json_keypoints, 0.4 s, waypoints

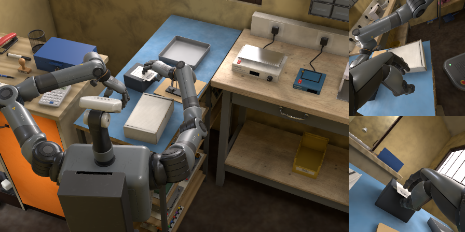R 791 -52 960, 34 61 -72, 33 63 70, 30, tips 17 23 123, 26 70 125, 6 70 124, -15 70 121. L 506 59 1024, -12 18 -98, -18 96 20, 41, tips 17 -18 123, 26 -75 125, 6 -75 125, -15 -75 121. Base. Camera -854 -300 2282, 72 6 -69, 6 -100 -2
{"right": {"points": [749.6, -124.6, 1045.8, 782.4, -67.7, 942.4, 799.1, -36.0, 977.2], "thumb": [16.5, 23.5, 123.5], "index": [25.6, 69.8, 124.8], "middle": [5.6, 70.0, 124.2], "ring": [-14.6, 70.0, 120.8]}, "left": {"points": [520.2, 37.5, 1140.6, 500.3, 88.6, 1029.7, 510.9, 30.3, 1017.4], "thumb": [17.1, -18.0, 123.4], "index": [26.1, -74.9, 124.7], "middle": [5.6, -75.1, 124.5], "ring": [-15.1, -75.5, 121.0]}, "base": [0.0, 0.0, 0.000]}

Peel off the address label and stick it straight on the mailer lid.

{"right": {"points": [748.6, -126.4, 1046.0, 782.6, -67.7, 944.6, 797.3, -39.7, 975.3], "thumb": [16.5, 28.0, 123.5], "index": [25.1, 65.8, 124.8], "middle": [5.6, 67.0, 124.2], "ring": [-14.7, 66.5, 120.8]}, "left": {"points": [519.9, 36.9, 1140.7, 500.0, 88.0, 1029.8, 510.7, 29.8, 1017.5], "thumb": [17.0, -18.2, 123.4], "index": [26.1, -75.7, 124.7], "middle": [5.6, -75.1, 125.3], "ring": [-15.5, -74.8, 121.0]}}
